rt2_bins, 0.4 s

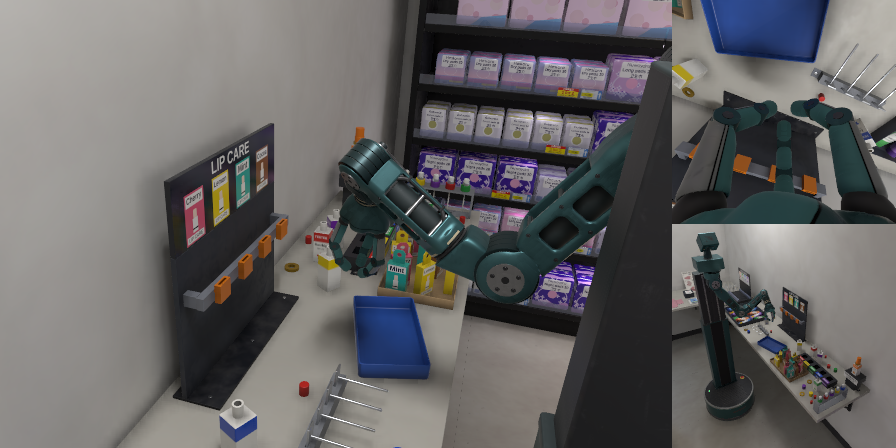R 200 434 224, 9 14 -99, -98 16 -6, 20, tips 0 -18 153, 16 9 152, -16 9 152. Base. Camera -679 244 708, 88 23 -41, 28 -96 5

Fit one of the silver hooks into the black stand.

0 51 132 125 120 128 184 220 128 128 128 128 128 128 128 128 128 128 128 128
